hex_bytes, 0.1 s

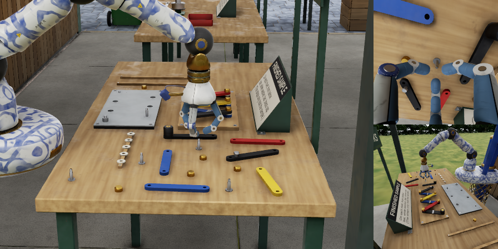R 31 586 1571, 0 100 0, 32 0 95, 24, tips 0 -20 133, 17 10 133, -17 10 133. Base. Camera 1491, 0 34 94, 100 0 0

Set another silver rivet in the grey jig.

80280C8518008018A4D4C800800800800800800800800800800800800
